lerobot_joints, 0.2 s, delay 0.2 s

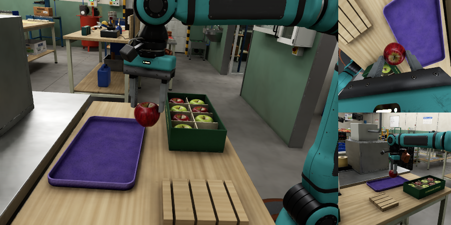R joints -10 -2 96 0 86 114, 631 106 1017, 1 0 -100, 97 -24 1, 59. Camera 591 675 1238, -2 -92 -39, -100 -1 8
{"j1.pos": -10.5, "j2.pos": -1.9, "j3.pos": 95.8, "j4.pos": 0.1, "j5.pos": 85.5, "j6.pos": 114.3, "grip.pos": 54}

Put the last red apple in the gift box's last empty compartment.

{"j1.pos": -5.7, "j2.pos": -12.7, "j3.pos": 106.0, "j4.pos": -0.3, "j5.pos": 86.5, "j6.pos": 126.9, "grip.pos": 52}
